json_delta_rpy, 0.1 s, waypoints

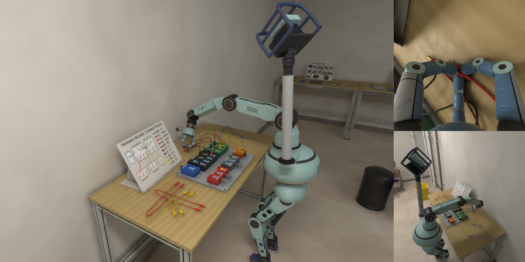R 651 128 827, -5 56 -83, 8 -82 -56, 11, tips 0 -12 132, 12 6 132, -13 6 133. Base. Camera -302 1486 1661, 49 -78 -39, -85 -53 0

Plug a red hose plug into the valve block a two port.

{"arm": {"position": {"x": 0.6, "y": 0.7, "z": -1.8}, "rotation": {"roll": 0.1, "pitch": -0.1, "yaw": -0.1}, "grip": 0.00, "thumb": {"thumb_x": 0.0, "thumb_y": 3.0, "thumb_z": -1.4}, "index": {"index_x": -5.5, "index_y": -2.0, "index_z": -3.5}, "middle": {"middle_x": 7.0, "middle_y": -2.1, "middle_z": -4.0}}, "base": {"forward": 0.0, "left": -0.4, "turn_left": 0.0}}
